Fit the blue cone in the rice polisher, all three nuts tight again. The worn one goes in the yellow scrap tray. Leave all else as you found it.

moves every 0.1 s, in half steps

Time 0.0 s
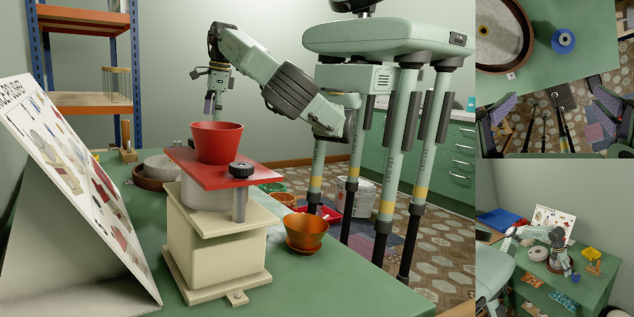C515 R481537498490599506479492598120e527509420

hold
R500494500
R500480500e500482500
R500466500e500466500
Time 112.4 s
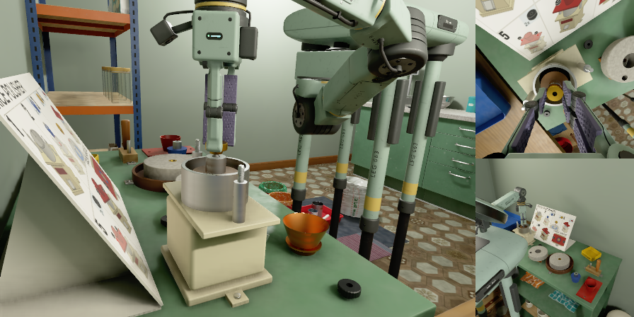C515 R493521356500600500499500600028e568485400

R500500500500390500500e501494503
R500500500500388500500
R500500500500390500500e501496503
R500500500500390500500e501504498
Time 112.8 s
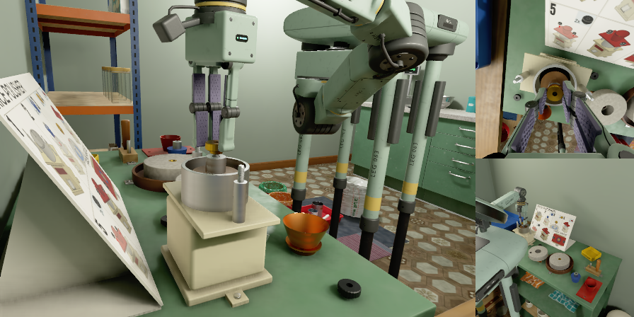C515 R493521356500600500428500569028e568484400

R500500500500388500500
R500500500500390500500e501506498
R500500500500392500500
R500500500500390500500e499498502
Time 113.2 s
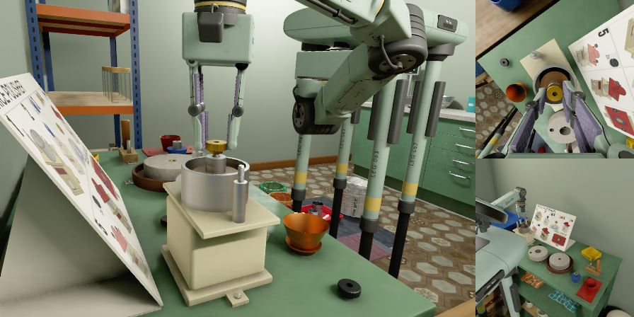C515 R493521356500600500400500497028e568484400

R500500500500388500500e501504498
R500500500500388500500
R500500500500398500500e499496502
R500496500500436500500e499504497
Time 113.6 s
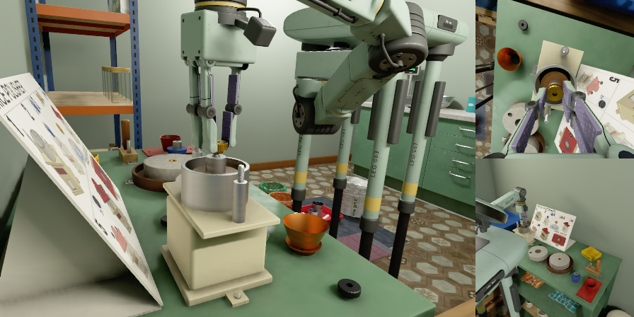C515 R493521356500600500429500429028e568484401

R500492500500474500500e499512493
hold
hold
hold
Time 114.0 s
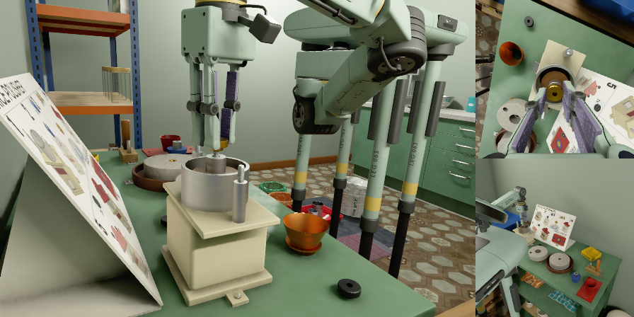C515 R493520356500600500433500426028e568485400

R500482500
R501466503500502500500
R507468514500508500500
R515480526500514500500
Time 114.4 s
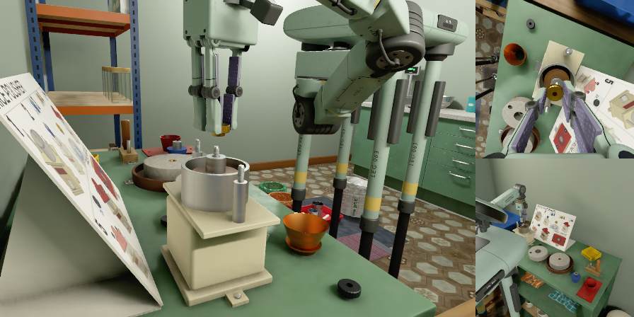C515 R494515358500600500430500429028e567483401

R527492540500526500500
R538500549500540500500
R547514557500550500500e567528500
R551530559503556499500
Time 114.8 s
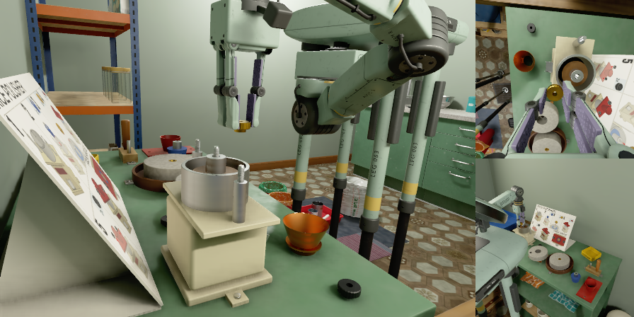C515 R502516368500600499412499452028e579484402

R549550558503560499500
R548564562503564499500
R546576561501568498500
R538580553503564499500e559548510
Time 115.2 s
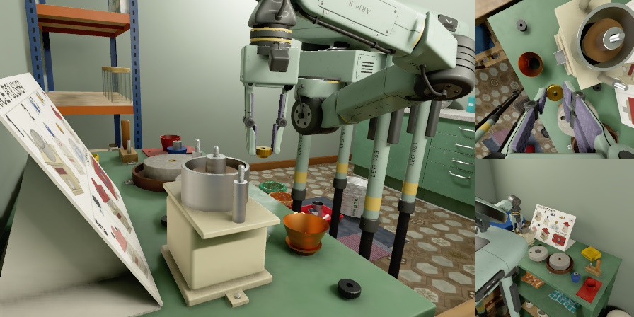C515 R512530381500600499400500497028e594495403

R531590546503562499500e555528519
R524596534502558501500e546532515
R519600526502554501500
R513596516502546501500
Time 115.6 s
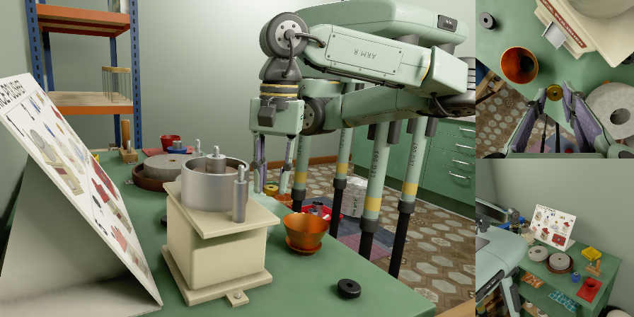C515 R517550387500600500407500537028e603503405

R506586511500532500500
R502566505500516500500
R501548503500506500500
R502532501
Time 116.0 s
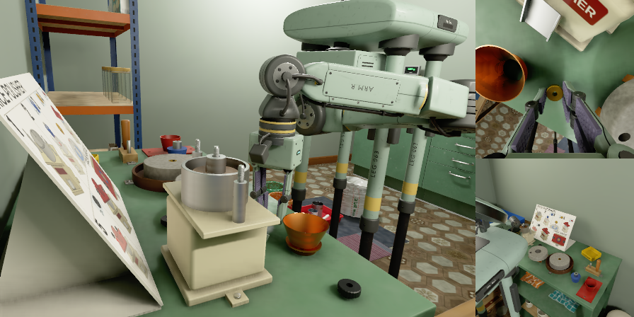C515 R517563388500600500412500547028e606512404

R502518501
R500510500500500500510
hold
R500502500
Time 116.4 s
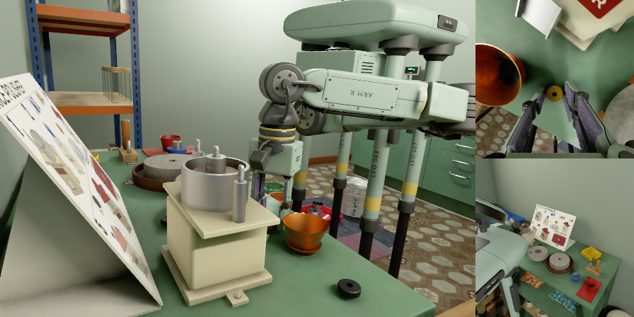C515 R517565388500600500412500548038e606513404

hold
hold
hold
R498482499
R499460497
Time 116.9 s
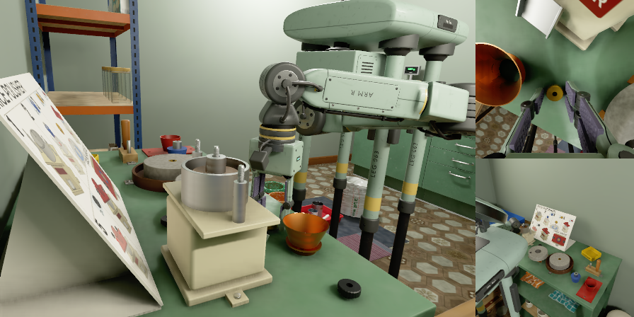C515 R517565388500600500412500547038e606513405

R496432494500502500500
R493416486500504500500
R487406475500508500500e473438502
R479406463500514500500e464428502
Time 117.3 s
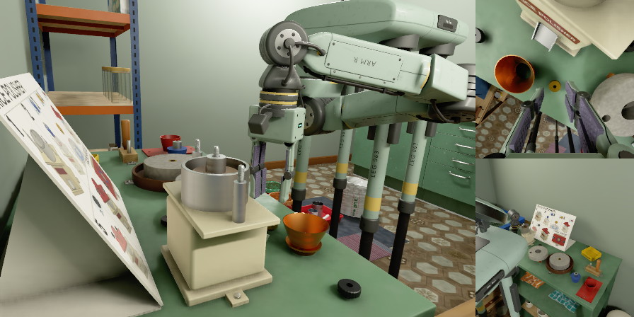C515 R516548385500600500413500550038e603504405

R473410451500518500500
R466416442500522500500
R462426436500526500500
R459430433498528499500
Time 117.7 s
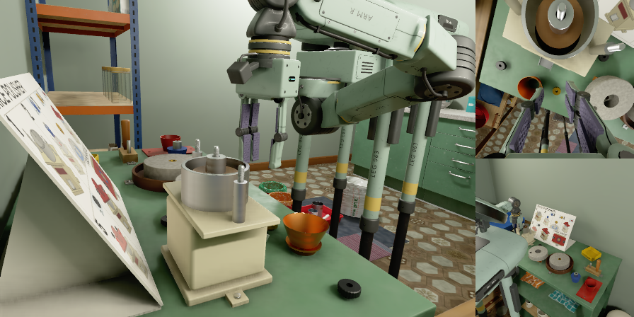C515 R509530374500600500422499563038e592494402

R454436430498530499500
R448446432498532499500
R447462440498530499500
R451476453498526499500
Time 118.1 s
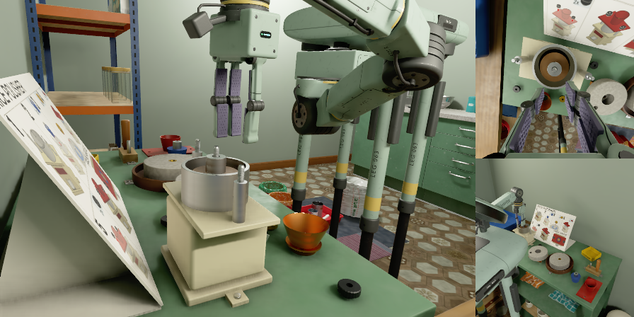C515 R499518361500600501438499578038e574491398

R462492466498518499500
R474512480497510501500
R489534491497506501500
R495548496
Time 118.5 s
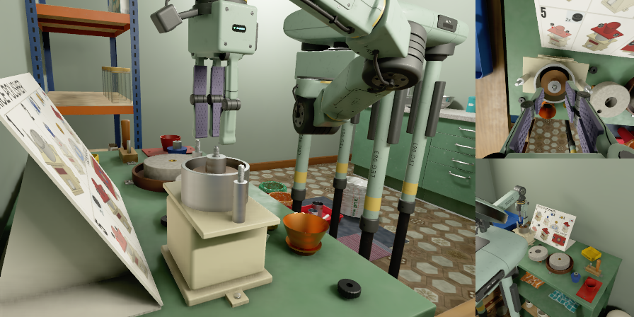C515 R493520356500600500446500584038e567492396

R500544500
R500532500
R500518500
R500512500
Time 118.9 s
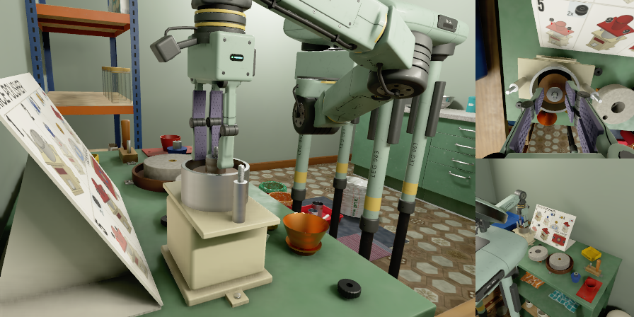C515 R493527356500600500446500584038e569495395

hold
hold
R500500500
R500500500500500500478
hold
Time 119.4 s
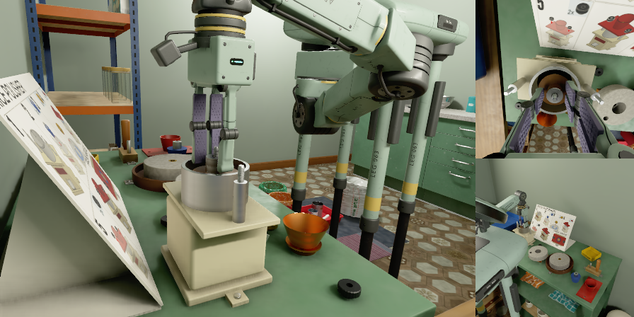C515 R493528356500600500446500584038e569495395

hold
hold
hold
hold
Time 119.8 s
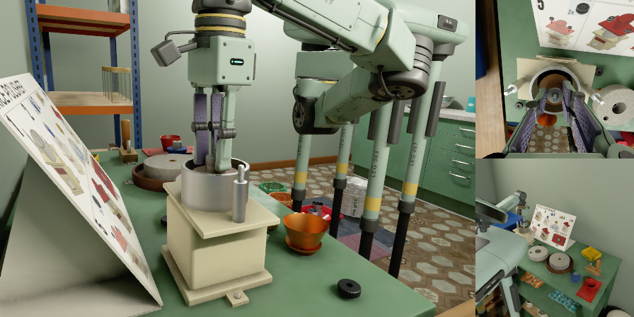C515 R493528356500600500446500584027e569495395

hold
hold
hold
hold
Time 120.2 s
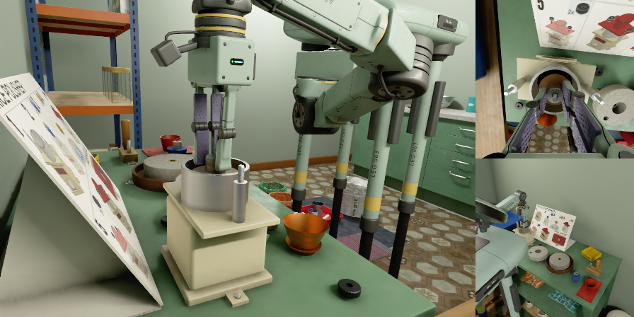C515 R493528356500600500446500584026e569495395

R500480500
R500458500
R499438502
R500428500
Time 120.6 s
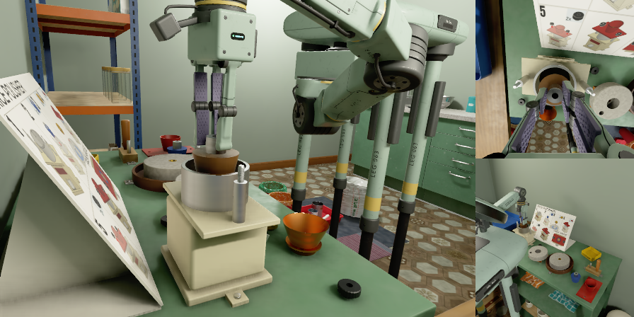C515 R493519356500600500446500584026e567492396

R500426500
R499428502
R497438503
R492450509
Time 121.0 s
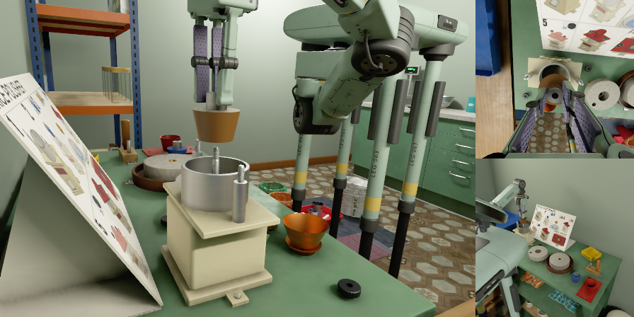C515 R493505356500600500446500584026e562485399

R476470525
R459488541500502500500
R440498559500506500500
R427504573500508500500
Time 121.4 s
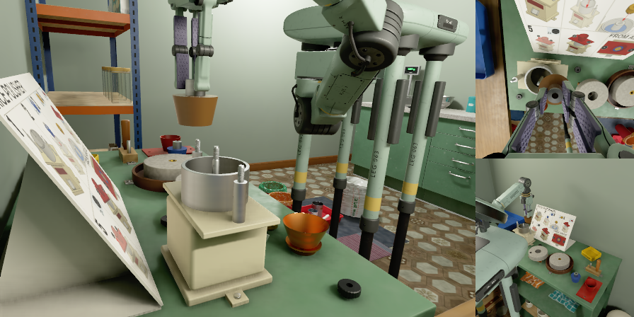C515 R483503366500600500448500586026e557483400

R422508580500510500500
R420510581500514500500
R420510581502516501500
R422512582502518501500
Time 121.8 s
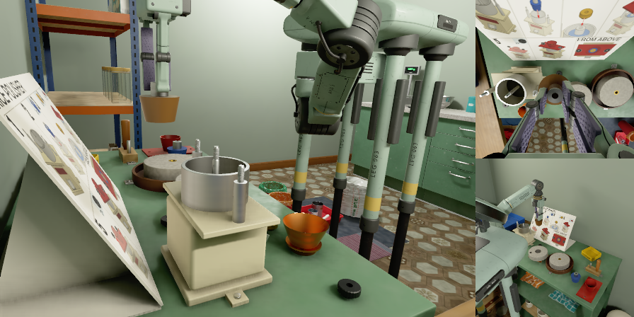C515 R466505383500600500457500590026e547482401

R422514582500518500500
R420516581500520500500
R420516581500520500500
R421520577501520503500
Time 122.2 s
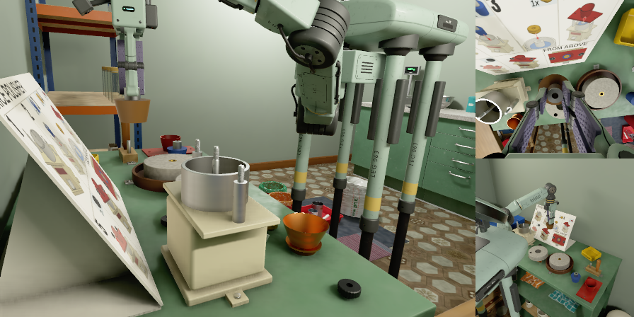C515 R449509400501600500471501596026e534482403

R421522577501520503500
R421524577500522500500
R421528577500522500500
R421530579499524502500
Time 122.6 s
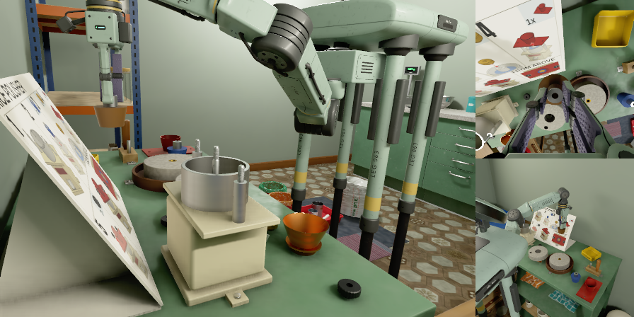C515 R433515417501600500486500599026e519485408

R422532576499522502500
R421534577502524501500
R423538574500524500500
R423540574499526502500
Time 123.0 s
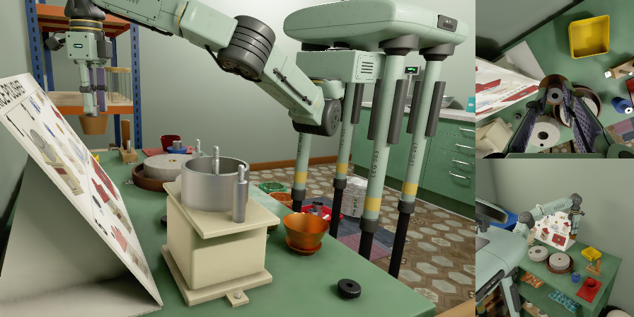C515 R416523433501600500504500600026e503489417

R423540574499526502500
R424542572499526502500
R426546573499526502500
R427548569499524502500
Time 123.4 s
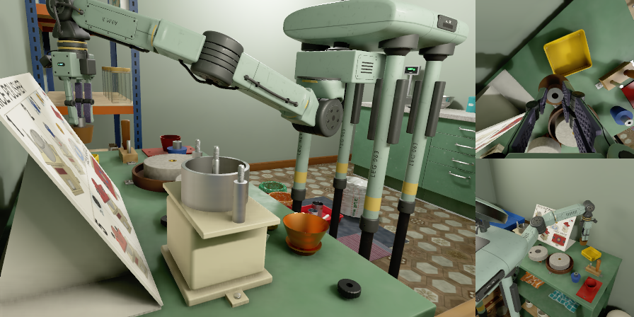C515 R401532448501600500523500597026e488495430

R435544561501520503500
R449540548501514503500
R465534531
R480524517499502502500
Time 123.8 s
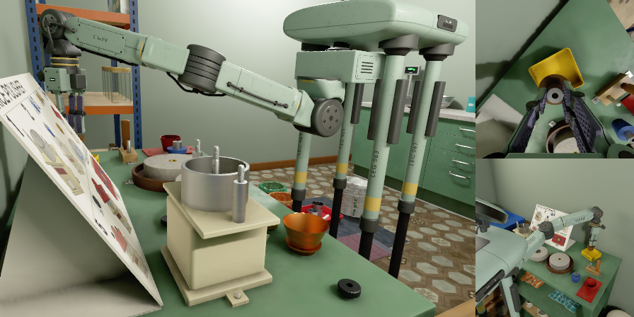C515 R391541457500600500531500595026e478500442

R490516509
R495508502500500500500
R498504499
hold
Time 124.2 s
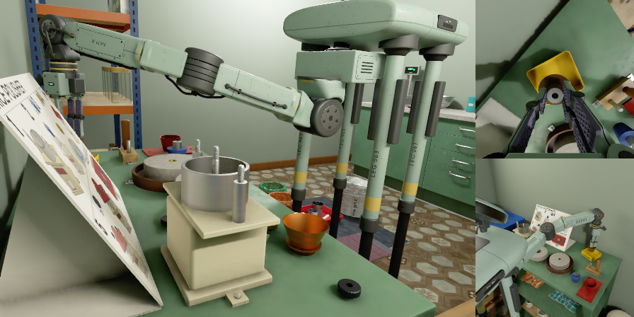C515 R390543458500600500531500595026e477502444

hold
hold
R498512504
R498528506
R496542505
